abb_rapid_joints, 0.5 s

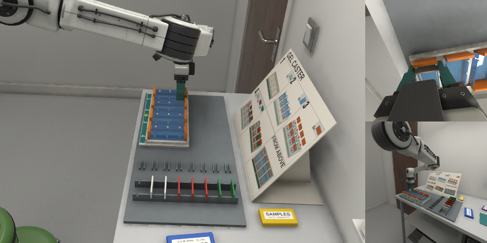R joints 2 76 -105 80 -102 73 -98, 710 336 54, 0 0 -100, -1 -100 0, 59. Torso joints 557. Base. Camera 686 -802 707, 3 82 -57, 100 0 5
MoveAbsJ [2.2,76.2,-105.0,80.0,-101.6,73.2,-98.4], vmax, fine, tool0;
g_MoveTo 58.9;
Set_torso [556.8];
Set_base [0.0,0.0,0.0];

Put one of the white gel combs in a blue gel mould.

MoveAbsJ [2.1,76.1,-105.1,79.9,-101.8,73.0,-98.4], vmax, fine, tool0;
g_MoveTo 73.9;
Set_base [0.0,0.1,0.0];
